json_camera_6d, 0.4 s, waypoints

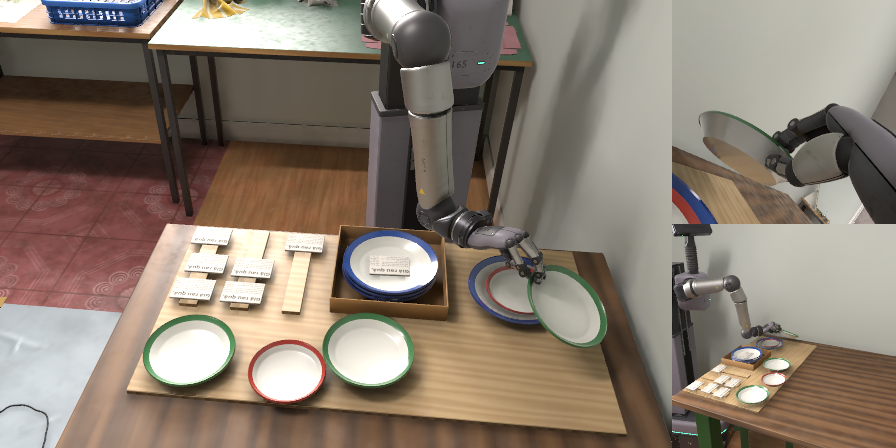R 316 84 992, 53 84 -12, 38 -36 -85, 0, tips 13 35 103, 21 45 105, 7 47 106, -8 37 47. Base. Camera 796, 1 -78 -62
{"arm": {"position": [0.316, 0.084, 0.992], "rotation": [0.753, -0.409, 0.516, 0.385, -0.362, -0.849], "gripper": 0.000, "thumb": [0.013, 0.035, 0.103], "index": [0.021, 0.045, 0.105], "middle": [0.007, 0.047, 0.106], "ring": [-0.008, 0.037, 0.047]}, "base": [0.000, 0.000, 0.000]}

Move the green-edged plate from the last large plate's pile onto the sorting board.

{"arm": {"position": [0.342, 0.137, 0.946], "rotation": [0.774, -0.393, 0.497, 0.371, -0.355, -0.858], "gripper": 0.000, "thumb": [0.016, 0.049, 0.097], "index": [0.017, 0.036, 0.101], "middle": [0.004, 0.034, 0.099], "ring": [-0.008, 0.037, 0.047]}, "base": [0.000, 0.000, 0.000]}
